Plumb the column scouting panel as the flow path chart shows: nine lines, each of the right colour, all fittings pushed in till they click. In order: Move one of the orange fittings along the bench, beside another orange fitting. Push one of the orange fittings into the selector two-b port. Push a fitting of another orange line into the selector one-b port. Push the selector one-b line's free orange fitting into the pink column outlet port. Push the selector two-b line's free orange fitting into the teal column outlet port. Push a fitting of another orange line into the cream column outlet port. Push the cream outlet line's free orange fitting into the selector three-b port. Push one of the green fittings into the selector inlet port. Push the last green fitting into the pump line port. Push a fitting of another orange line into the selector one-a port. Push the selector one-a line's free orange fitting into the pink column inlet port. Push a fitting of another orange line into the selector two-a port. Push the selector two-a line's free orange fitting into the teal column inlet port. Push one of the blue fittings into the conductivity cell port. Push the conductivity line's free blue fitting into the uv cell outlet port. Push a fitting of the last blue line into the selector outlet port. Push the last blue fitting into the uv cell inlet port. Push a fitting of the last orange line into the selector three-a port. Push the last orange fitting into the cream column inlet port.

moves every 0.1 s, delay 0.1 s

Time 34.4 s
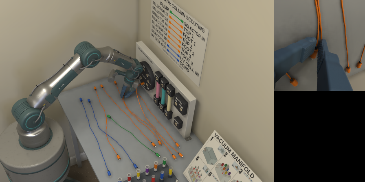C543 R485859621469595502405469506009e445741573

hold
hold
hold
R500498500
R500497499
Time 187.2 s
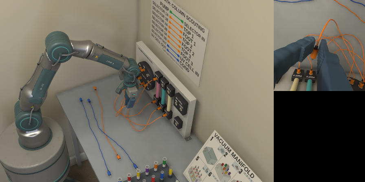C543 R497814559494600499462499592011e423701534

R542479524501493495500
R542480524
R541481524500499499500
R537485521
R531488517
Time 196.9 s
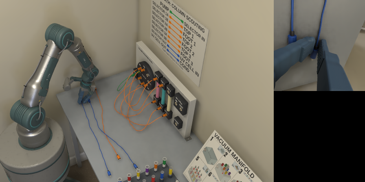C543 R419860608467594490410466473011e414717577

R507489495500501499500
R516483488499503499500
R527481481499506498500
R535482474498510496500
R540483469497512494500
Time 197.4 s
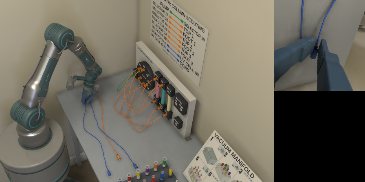C543 R427854602469595492408468479011e416713571

R541484466497513494500
R541485465497514494500
R540485463497514494500
R538485461498514493500
R536484460498514493500
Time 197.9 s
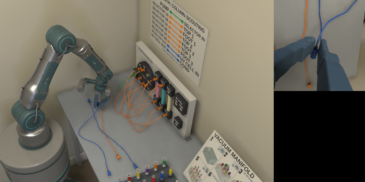C543 R451845582478597495403478507011e421705552

R535484459498514494500
R535484460498514495500
R536484460498514494500
R537485460498514494500
R537486461499514494500
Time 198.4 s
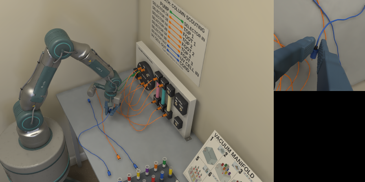C543 R470838560486599498406488533011e423701538

R539487462499514495500
R541488464499514495500
R544491467500514495500
R546493470500514494500
R549497476500515494500
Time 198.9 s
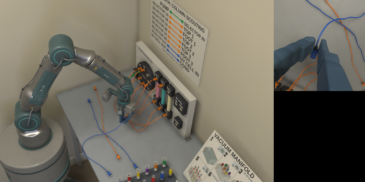C543 R490833543493600500416494554011e427702530

R551500481500515494500
R553504487501514495500
R554507493501514495500
R554510498502514495500
R554511502502514494500
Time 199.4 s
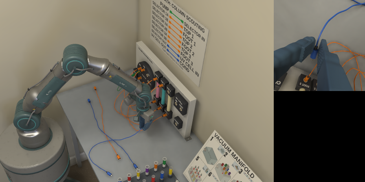C543 R518835535501600502433499574011e440711525

R553512506502514494500
R549512509502513495500
R542511511502509496500
R534508511501505497500
R523504509
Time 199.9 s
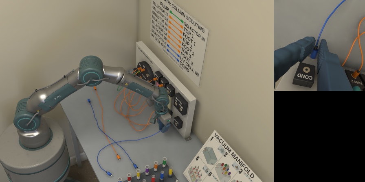C543 R545842538509600505451500587011e457730527

R514502508
R507500505
hold
hold
R498498500
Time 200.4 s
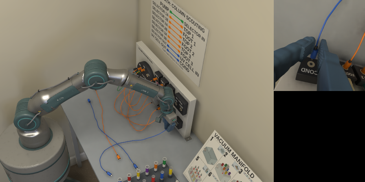C543 R550843540510599505451501587011e460734528

hold
hold
hold
R498498501
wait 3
R501499502
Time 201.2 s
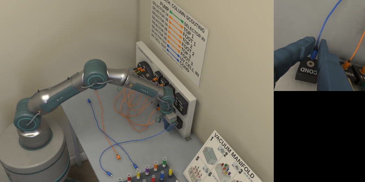C543 R549842541509599505451501587011e460733528

R504499504501500500500
R505498504
R506498503
R504498503500500500500
R503498502
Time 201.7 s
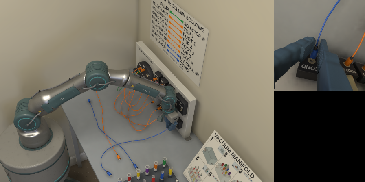C543 R552842542509599506451500587011e461736528

R502498502
R503498502
R502498502
hold
R500498501
R499498501500499499510
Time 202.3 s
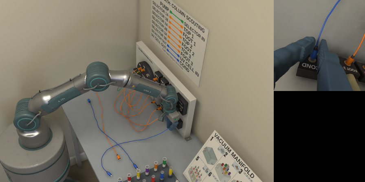C543 R553842543509599505451499587011e462738529

R499498500500499500508
R499498500500500500500
hold
R498499500501500499500
R498501502503498494500
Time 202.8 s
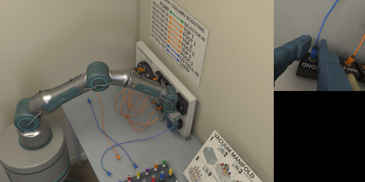C543 R553842543509599505451500587019e462737529

R499503503506497490500
R499503501507497488500
R501503499507497488500
R500501499504498492500
hold
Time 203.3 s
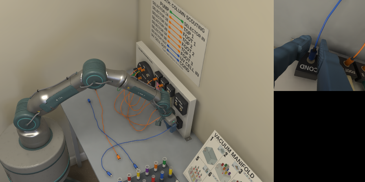C543 R554845543525595516447500585019e458730525

hold
R499499501
R499499500500500500496
hold
R499498499501499499482
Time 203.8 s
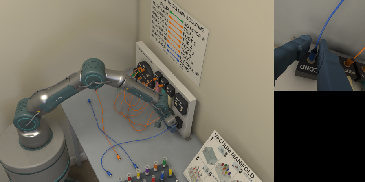C543 R554845543526595516446500584015e458730525

hold
hold
hold
R499498500499500500500
R499497501498502503500
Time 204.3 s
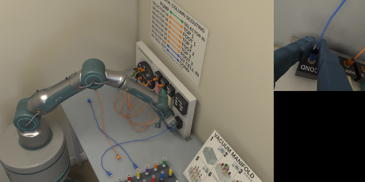C543 R554845543527595517446500584012e458730525

R499496501497503505500
R500496501497503505500
R501496501497503504500
R503497502498502503500
R504497503498501502500
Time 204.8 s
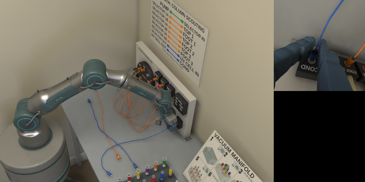C543 R553844543519598511450500587011e460733527

R505497503
R507497504499500500500
R508497504499500501500
R508497504
R506497503499500500500
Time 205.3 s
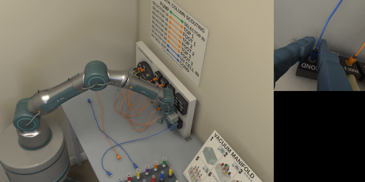C543 R555844544515598509450500587012e462737528

R505496503500500500500
R503496502
R501497500
hold
hold
